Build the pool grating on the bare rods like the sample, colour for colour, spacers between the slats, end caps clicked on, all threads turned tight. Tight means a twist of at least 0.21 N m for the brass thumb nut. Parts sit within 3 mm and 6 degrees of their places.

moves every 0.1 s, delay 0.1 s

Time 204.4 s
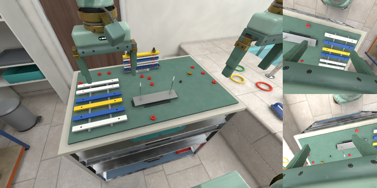C546 R566550316499600500404499472110e609485258 L478557315500600499404500472110e417504276 E484546

hold
B501497500
B504490500
R501500500 L501500500 B507481499
B511471499
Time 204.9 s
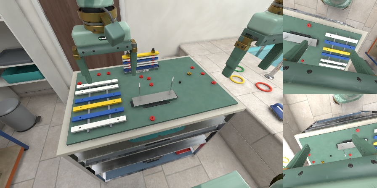C546 R566550316499600500404499472110e609485258 L478557315500600499404500472110e417504276 E484546

B514462499
B517454499
B518448499
B520443499
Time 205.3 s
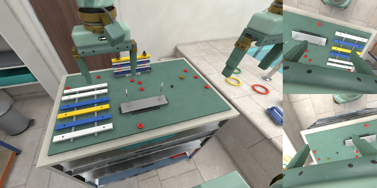C546 R566550316499600500404499472110e607484256 L478557315500600499404500472110e414504274 E484546

B522440498
B523438498
B523438498
B522439499
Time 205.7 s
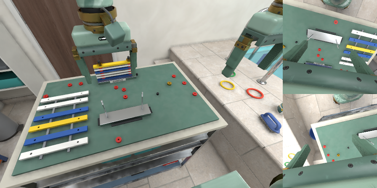C546 R565550316499600500404499472110e606484255 L478557315500600499404500472110e414504274 E484546

B521442499
B519447498
B517453498
B515460499
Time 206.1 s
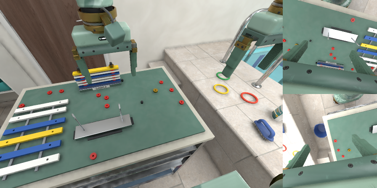C546 R565550316499600500404499472110e609484257 L477557315500600499404500472110e416504276 E484546

B512468500
B508477499
B504487499
hold
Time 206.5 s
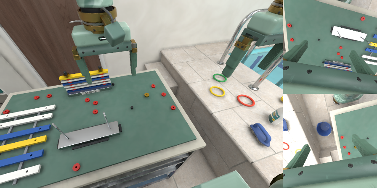C547 R565550316499600500404499472110e608484257 L477557315500600499404499472110e415504275 E484546

hold
hold
hold
hold
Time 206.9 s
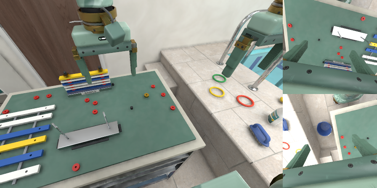C546 R566550316499600500404499472110e609485258 L478557315500600499404500472110e417504276 E484546

hold
hold
hold
R500503500e502506502 L500503500e501500499
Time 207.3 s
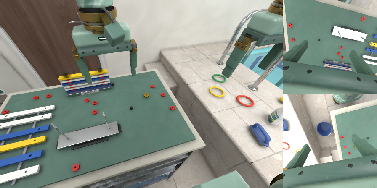C546 R566550316499600500404499472110e609485258 L478557315500600499404500472110e417504276 E484546

R500510501e503514503 L500511500e501503499
R500518501e503521504 L500518501e500510500
R500524501e504526505 L499524501e499515502
R500526500e505528506 L500526500e499516503
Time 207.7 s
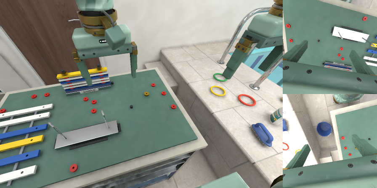C546 R566551315499600500404499472110e611485257 L478558314500600499404500472110e417501274 E484546

R500523499e505527505 L500523500499500500500e499516503
R500519499e505526505 L500518499e499515503
R500516500e504525504 L500515499e498513502
R499517500e507530507 L500517499e498514502
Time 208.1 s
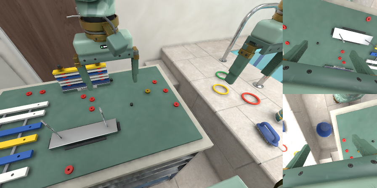C546 R567552312499600500404499472110e614488256 L479559311500600498404500472110e418499273 E484546

R500518500e512538511 L500518500e498515502
R501519501e512539512 L500518500e498514502
R500517502499500500500e504529509 L501515498501500500500e499512501
R499510501e498515504 Le500507499
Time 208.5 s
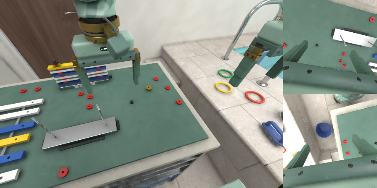C546 R568552308499600499404498472110e620496257 L480558307500600499404500472110e418497270 E484546

Re498505501
hold
hold
hold
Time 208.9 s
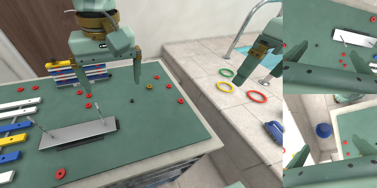C546 R568550308499600499404499472110e620496256 L480556306500600499404500472110e418495269 E484546

hold
E509500
E528500
L500500499 E546500
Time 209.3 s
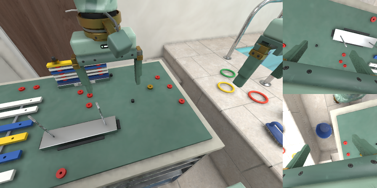C546 R571550305499600499403499476110e621496252 L483556307500600499403500476110e420496272 E486546

E549500
hold
hold
hold
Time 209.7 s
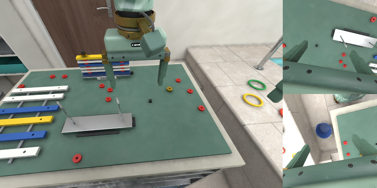C546 R582550292499600499400499492110e623496232 L496557308500600499400500491110e428496284 E496546

hold
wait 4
L500500500
L500500501501502499500
L500500503502503499500e499499499
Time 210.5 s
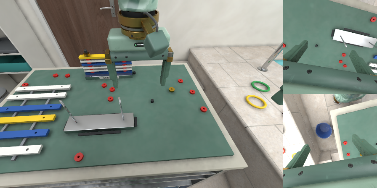C546 R583551291499600499400499493110e623496230 L497557308500600499400500493110e428496285 E496546

L500500506502504498500
L500499508503506498500e497499499
L500499509504508497500e496498498
L500499511505509497500e495499498
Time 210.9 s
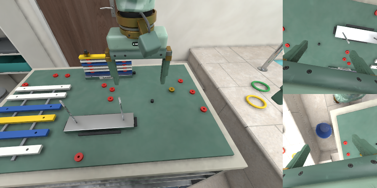C546 R583551291499600499400499493110e623496230 L497557312504600504400504503110e427495284 E496546

L500499513506511497500e493501499
L500499515508513497500e494499498
L500498517509514496500e492499498
L500497519510515496500e491500498
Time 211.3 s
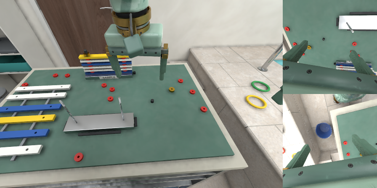C546 R583550291499600499400499493110e623496230 L497556317509599512402507519110e425495284 E496546

L499496521511517497500e491500498
L499495522513519498500e490500497
L499493523515521498500e489500497
L499492523516522499500e489501497
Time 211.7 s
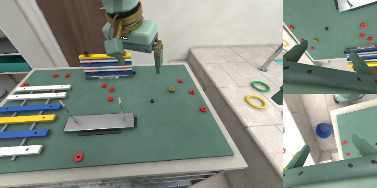C546 R583550291499600499400499493110e623496230 L497555327519595526412505546110e421495283 E496546

L498490524518523501500e489501497
L498489526520525502500e489501497
L497487525522526503500e486500495
L496485524524526505500e486501495
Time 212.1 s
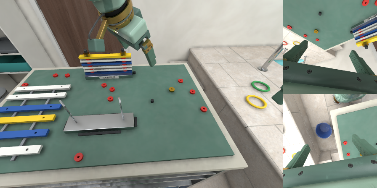C546 R583550291499600499400499493110e623496230 L496550338530586542434487574110e416496281 E496546

L496483524526527507500e486501495
L497482522527528509500e487501495
L496481520529528511500e486502495
L495480518531528513500e485503494
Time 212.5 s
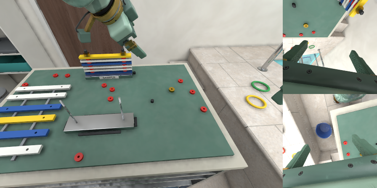C546 R583550291499600499400499493110e623496230 L494543349542570558472449582110e410496279 E496546

L495479515532528515500e485503494
L495478512534528516500e486503494
L496478508536527518500e485503493
L495478505538526520500e485504493
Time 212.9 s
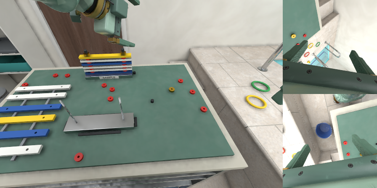C546 R583550291499600499400499493110e623496230 L492533355557547568525412541110e402498276 E496546

L496477501539526520500e484504492
L497474497543527520500e484505492
L499470490547528518500e483507492
L501469482545527513500e483509493
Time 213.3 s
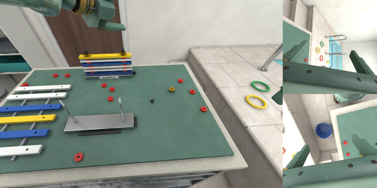C546 R583550291499600499400499493110e623496230 L491522354574523564553422467110e395500272 E496546

L502471475540526510500e484510494
L501480470534525508500e487509495
L499490467530525509500e488509495
L495499466528524511500e489508495
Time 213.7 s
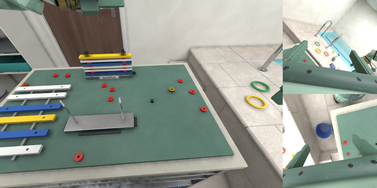C546 R583550291499600499400499493110e623496230 L491513342592507539538462416110e389503269 E496546

L490508467525523514500e489509495
L484516471521521516500e490508495
L479524477517518517500e491507495
L474529483514515519500e493504495
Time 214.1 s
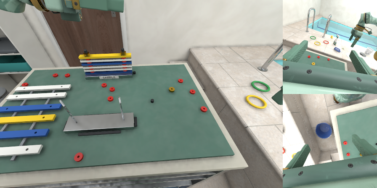C546 R583550291499600499400499493110e623496230 L486518330597518515516496401110e385506267 E496546

L470532488512513521500e494503495
L465534492509511523500e493505495
L461535496507508524500e493505495
L457535498505506524500e494504495
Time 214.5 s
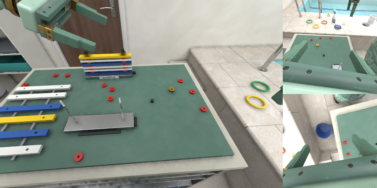C546 R583550291499600499400499493110e623496230 L472533325588547503495514401110e382509264 E496546

L454533500504504524500e495504496
L452530503502502523500e494504494
L451526503501500523500e495503495
L451523503500498522500e495503495
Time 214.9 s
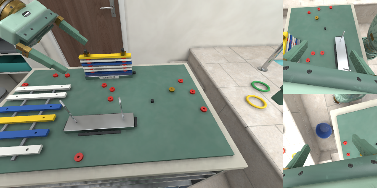C546 R583550291499600499400499493110e623496230 L451547325567574501484516402110e378511262 E496546

L451520503499496522500e496503496
L452517503499495521500e496504496
L454513502499494519500e496503496
L456510501498494517500e497501496
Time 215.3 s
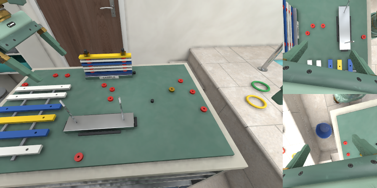C546 R583550291499600499400499493110e623496230 L430555326541591502485509402110e376513259 E496546

L459508500498493516500e497502496
L463506500498492514500e497503497
L466504499498493513500e497502496
L469503498498493511500e498502498
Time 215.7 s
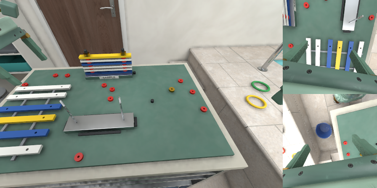C546 R583550291499600499400499493110e623496230 L412559326520598502494504400110e374514257 E496546

L474501498499493510500e498502498
L477500498499494509500e499501499
L481500498499495507500e499501499
L485500498499496505500e499501499
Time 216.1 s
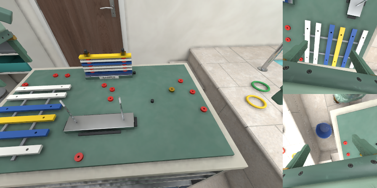C546 R583550291499600499400499493110e623496230 L401560324506600501503501400110e373515256 E496546

L489500498499497504500e499500498
L492500498499497503500e500500500
L495500499e500500500
L498500500500500501500e500500500
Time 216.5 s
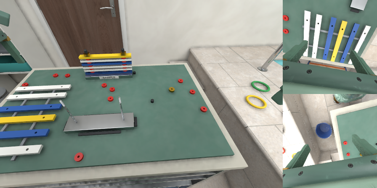C546 R583550291499600499400499493110e623496230 L396560324501600500508500400110e373515256 E496546

hold
hold
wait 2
R500500500
R501501502502501500500
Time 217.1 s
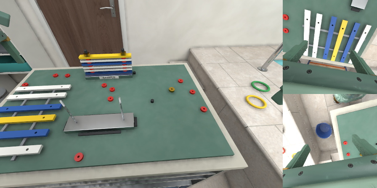C546 R583550291499600499400499493110e623496230 L396560324500600500507500400110e373516256 E496546

R503502506504502501500
R505502509506503502500e503505496
R506503512508504502500e503505494
R507503515510505502500e505508494
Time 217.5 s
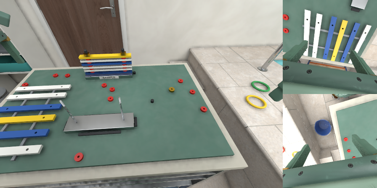C546 R585552296497600508400497497110e624498229 L396560324500600500507500400110e373516256 E496546

R508503519512505503500e507512493
R510504523514505504500e508515493
R510503526516505505500e509517493
R510502528518504505500e509519493
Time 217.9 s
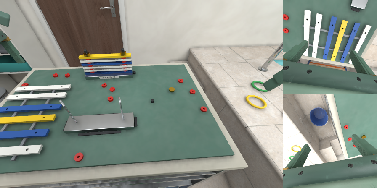C546 R588553304493597525400492503110e627502227 L396560324500600500507500400110e373516256 E496546

R510500531520504505500e510522494
R508498535521503505500e511524495
R505495537523501504500e510525499
R502492538525499504500e510526498
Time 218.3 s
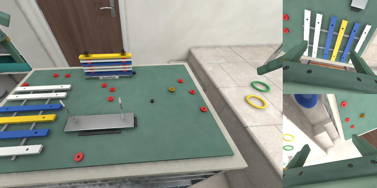C546 R592553318487584552402482504110e631512225 L396560324500600500507500400110e373516256 E496546

R498488537527496504500e508527502
R492484535528494504500e508528503
R484479534529491503500e507527508
R477474530530488501500e505525512
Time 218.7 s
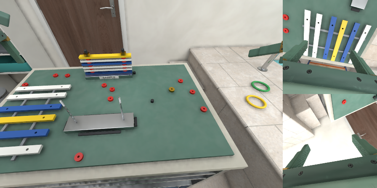C546 R591548335478556580403477490110e635524226 L396560324500600500507500400110e373516256 E496546

R473468525532485497500e504523513
R472462519536483490500e502520515
R472457514539482482500e502518516
R472456507541483475500e501514517
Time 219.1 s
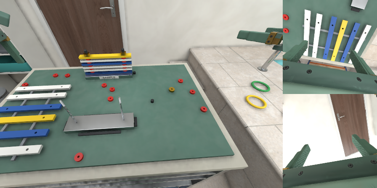C546 R579534345461516591408500460110e637534232 L396560324500600500507500400110e373516256 E496546

R470458500543484471500e501511517
R466464492544484468500e499508518
R462471486545484467500
R459481481544484466500
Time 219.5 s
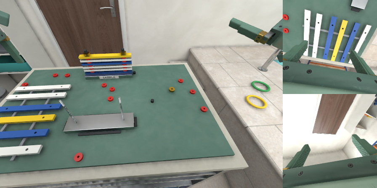C546 R563516343435481573439571465110e636539242 L396560324500600500507500400110e373515256 E496546

R459491477543485465500e497503521
R460503474542484465500
R462513473541483465500e496499521
R468523476538483465500
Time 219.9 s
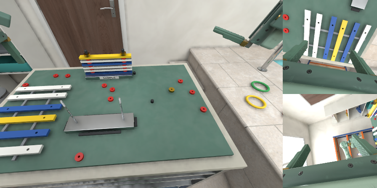C546 R545518332410485542490598514110e635541251 L396561324500600500507500400110e373516256 E496546

R475530478536483466500e496493517
R484537480533483466500e496477511 Le501500500
R492538484530483467500e495475509 Le500501500
R500543486531481464500e493478510
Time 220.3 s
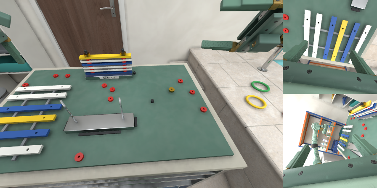C546 R538529325403511520520581555110e633537255 L396560324500600500507500400110e373515256 E496546

R508541492526483466500e494483509
R514536497521485470500e495485507
R519531499517486472500e495484506
R523527501514487473500e495484505
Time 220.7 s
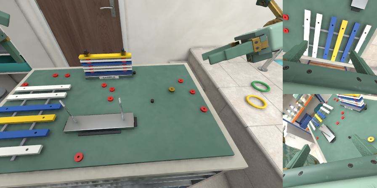C546 R542546322415552508532539587110e631529259 L396560324500600500507500400110e373516256 E496546

R524522503512489475500e496486503
R524518504510491478500e496487502
R524514504508492481500e497489501
R523510503506493483500e497490501
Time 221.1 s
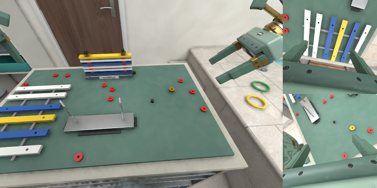C546 R552556323436577507526512596110e629523260 L396560324500600500507500400110e373516256 E496546

R520507502505495486500e497492501
R516505502504496489500e498494500
R511503502502497492500e498493500
R507501501501499495500e498497502
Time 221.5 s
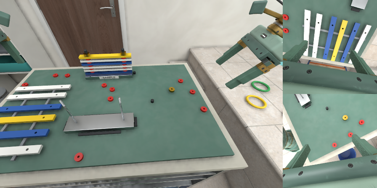C546 R560559324451587509519501598110e628520260 L396560324500600500507500400110e373516256 E496546

Re500500500
hold
hold
hold
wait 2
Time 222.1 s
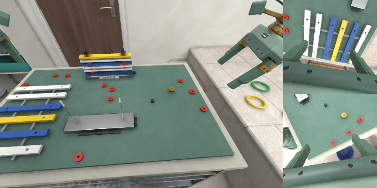C546 R561559324454588509519500598110e628519260 L396560324500600500507500400110e373516256 E496546

R500499499
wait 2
R500505499500500500460 L500505499500500500460
R499513499500500500460 L500512499500500500460
R499524500500500500460e503515503 L500523499500500500460
R499535500500500500475e504518502 L500533499500499500463
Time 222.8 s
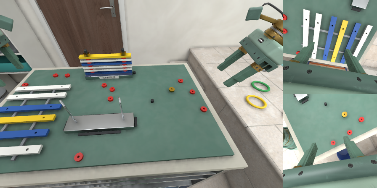C546 R561565325454588509519500598059e629522261 L396566324500600500507500400069e372518256 E496546

R499543500e504519502 L500541500
R499546500501499500500 L500546500
R499544499 L501543499
R500539499 L500538498501500500500
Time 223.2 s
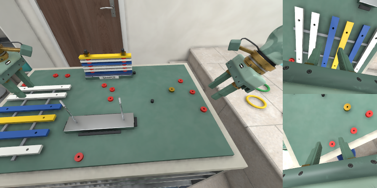C546 R561585325454588509518500598044e630530262 L396585324500600499508499400041e370527256 E496546

R500528499 L500526499
R500516499 L500515499
R500507499 L500506499
hold
